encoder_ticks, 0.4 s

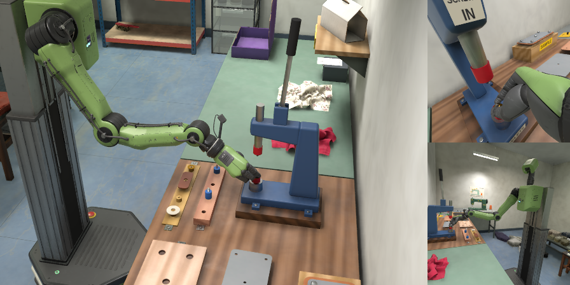R joints 31 10 72 -47 71, 731 -249 122, 59 42 -69, 58 -82 0, 1, tips 16 34 125, 16 56 126, 6 43 68, -10 41 60. Torso joints 744. Base. Camera 839 -1522 1053, -16 83 -54, 98 19 0
2396,2164,2862,1518,2851,1,16,34,125,16,56,126,6,43,68,-10,41,60,744,0,0,2048

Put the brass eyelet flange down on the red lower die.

2396,2164,2862,1517,2851,24,16,14,128,15,80,129,6,43,70,-10,41,62,744,0,0,2048
